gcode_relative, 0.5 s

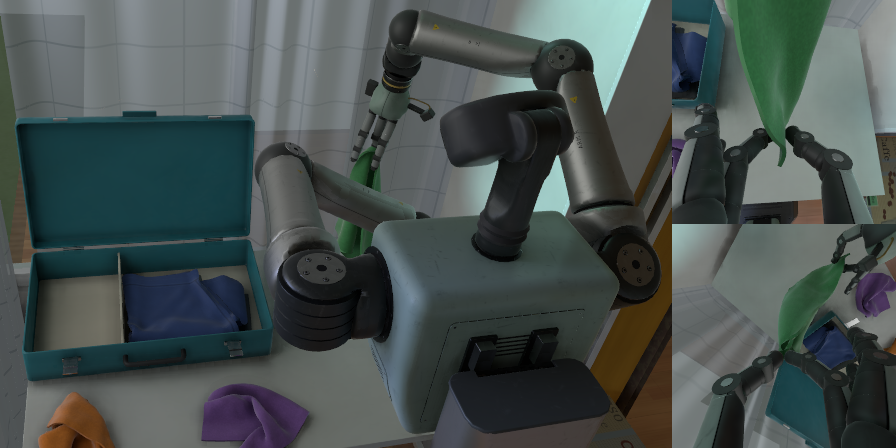R 652 -66 568, 17 -1 -99, -74 66 -13, 0, tips 0 -10 143, 23 77 145, 0 8 145, -23 82 144. L 491 -60 272, 57 -10 -82, -7 -100 7, 0, tips 0 10 146, 23 -83 143, 0 -8 147, -23 -78 145. Base. Camera -588 480 1320, 75 -29 -59, -27 -96 13

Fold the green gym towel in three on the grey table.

T1 G91 G1 X-6.5 Y-15.7 Z-0.2 A1.8 B-1.1 C-15.1 S0.0
T2 G91 G1 X-42.7 Y-16.3 Z26.1 A-2.0 B7.0 C-1.0 S0.0
